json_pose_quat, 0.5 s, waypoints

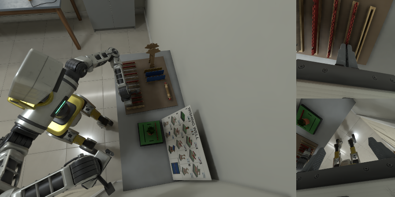R 450 -143 449, 0 0 -100, -10 -100 0, 110. L 321 293 37, 13 9 -99, 59 -81 0, 3. Base. Camera 584 -62 1123, -13 38 -92, 91 42 4
{"right": {"position": [0.450, -0.143, 0.449], "rotation": [0.002, 0.999, -0.048, 0.002], "gripper": 0.110}, "left": {"position": [0.321, 0.293, 0.037], "rotation": [0.024, -0.947, -0.310, -0.075], "gripper": 0.003}, "base": [0.000, 0.000, 0.000]}

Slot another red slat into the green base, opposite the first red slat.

{"right": {"position": [0.450, -0.143, 0.450], "rotation": [0.003, 0.999, -0.048, -0.001]}, "left": {"position": [0.327, 0.288, 0.099], "rotation": [0.025, -0.948, -0.310, -0.072], "gripper": 0.000}}
